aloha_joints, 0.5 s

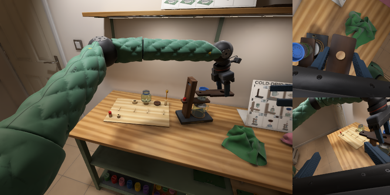R joints 33 51 -1 129 -68 69 -16, 600 -248 400, 23 93 -28, 96 -26 -7, 110. L joints 105 17 -97 88 -77 68 2, 824 -160 283, 12 -32 -94, -93 -37 0, 58. Torso joints 594. Camera 148 25 597, 81 28 -52, 32 -95 -1
[1.825, 0.299, -1.686, 1.537, -1.343, 1.189, 0.027, 0.52, 0.572, 0.893, -0.022, 2.246, -1.192, 1.203, -0.283, 1.00, 0.594]

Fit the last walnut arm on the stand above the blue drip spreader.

[1.786, 0.154, -1.689, 1.184, -1.303, 1.217, -0.124, 0.43, 0.579, 0.893, -0.025, 2.248, -1.193, 1.202, -0.277, 1.00, 0.592]
